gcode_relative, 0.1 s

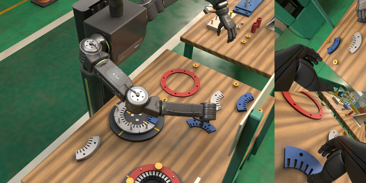R 575 -18 37, 0 0 -100, -30 95 0, 54, tips 13 6 104, 17 73 105, 4 73 105, -11 73 102, -23 75 92. L 452 356 238, 0 0 -100, -95 30 -1, 58, tips 12 -4 105, 18 -74 105, 3 -74 105, -11 -75 102, -22 -73 92. Base. Camera 884 -911 1172, -43 54 -72, 79 61 -1

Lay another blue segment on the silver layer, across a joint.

T1 G91 G1 X-1.4 Y0.3 Z-3.0 A0.0 B0.0 C-1.5 S54.0
